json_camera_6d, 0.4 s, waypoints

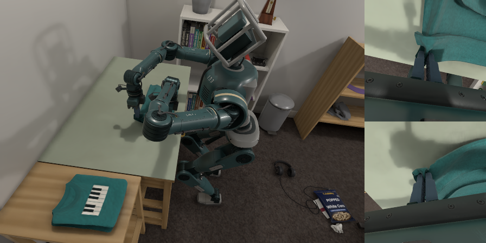R -228 -37 1031, -3 76 65, 11 -64 76, 4. L -81 -12 1028, -17 74 65, 10 -65 76, 7. Base. Camera 826, 9 -70 -71
{"right": {"position": [-0.228, -0.037, 1.031], "rotation": [-0.993, -0.096, 0.063, 0.110, -0.643, 0.758], "gripper": 0.004}, "left": {"position": [-0.081, -0.012, 1.028], "rotation": [-0.981, -0.193, -0.031, 0.103, -0.646, 0.756], "gripper": 0.007}, "base": [0.000, 0.000, 0.000]}

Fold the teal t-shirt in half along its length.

{"right": {"position": [-0.227, -0.047, 1.029], "rotation": [-0.994, -0.092, 0.066, 0.109, -0.638, 0.762], "gripper": 0.002}, "left": {"position": [-0.079, -0.022, 1.026], "rotation": [-0.980, -0.196, -0.032, 0.103, -0.638, 0.763], "gripper": 0.004}, "base": [0.000, 0.000, 0.000]}
